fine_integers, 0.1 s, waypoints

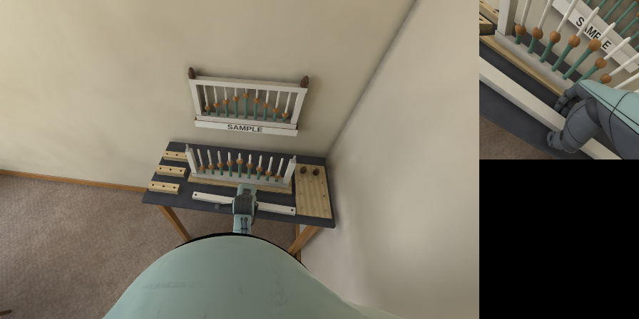R 502 -92 822, 0 0 -100, 95 -32 0, 45, tips 19 24 148, 31 88 150, 8 88 150, -14 48 79. Base. Head -9 53. Camera 104 -12 1687, 60 -10 -79, -16 -99 0
50246,-9246,82205,-25537,-18258,57,4532,1941,2393,14841,3069,8830,14977,830,8841,14960,-1362,4823,7940,0,0,0,-1602,9180

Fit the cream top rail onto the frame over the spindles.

50263,-9253,82078,-25630,-18205,-41,3631,1941,2893,14841,3069,8430,14977,830,8341,14960,-1314,4821,7958,-10,1,3,-1587,9182
